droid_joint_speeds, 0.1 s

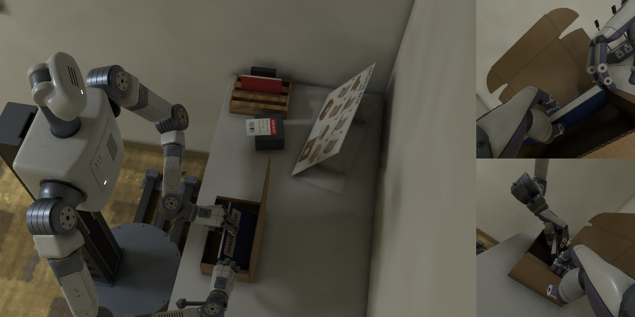R joints 23 37 -37 80 107 -67 -88, 473 -137 86, 1 43 -90, -1 90 43, 26, tips 15 26 124, 21 68 125, 4 67 125, -12 67 122, -28 69 109. L joints 23 21 -82 101 -51 -78 94, 470 11 93, 63 0 -78, -78 -2 -63, 13, tips 15 -30 124, 24 -58 125, 6 -59 125, -10 -42 56, -22 -41 51. Torso joints 769. Camera 686 -720 1793, -13 51 -85, 98 20 -3

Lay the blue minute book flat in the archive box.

[0.00, 0.00, 0.00, 0.00, 0.00, 0.00, 0.00, 0.76, 0.000, 0.000, 0.000, 0.000, 0.000, 0.000, 0.000, 0.000, 0.000, 0.000, 0.000, 0.000, 0.000, 0.000, 0.000, 0.02, 0.01, 0.14, 0.15, 0.49, 0.01, -0.27, 0.85, 0.000, 0.000, 0.000, 0.000, -0.011, -0.002, 0.000, 0.000, 0.000, 0.000, 0.000, 0.000, 0.000, 0.000, 0.000, 0.000]
